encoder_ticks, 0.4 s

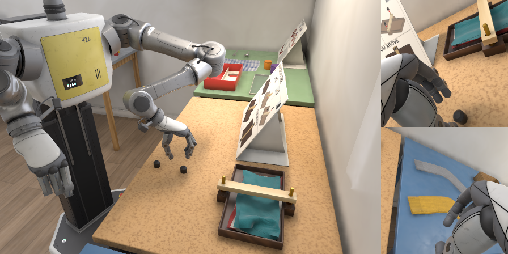R joints 66 93 -64 134 -121 68 -103, 485 -324 204, 3 -1 -100, 98 -17 3, 14, tips 16 30 122, 18 72 124, 7 47 80, -11 43 71. L joints 74 32 -91 128 53 -115 158, 506 61 81, 3 1 -100, -68 -73 -2, 39, tips 14 -23 134, 24 -78 135, 6 -78 135, -11 -79 131. Torso joints 719. Base. Camera 1002 -511 627, -53 68 -50, 80 60 -3
2795,3112,1320,3576,667,2826,872,14,16,30,122,18,72,124,7,47,80,-11,43,71,2884,2409,1010,3505,2649,734,3851,39,14,-23,134,24,-78,135,6,-78,135,-11,-79,131,719,0,0,2048

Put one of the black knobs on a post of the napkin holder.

2795,3112,1320,3576,667,2826,872,13,17,30,122,18,72,123,7,47,80,-11,44,71,2902,2400,1003,3500,2695,733,3889,39,14,-23,134,24,-78,136,6,-78,135,-11,-78,131,719,0,0,2048
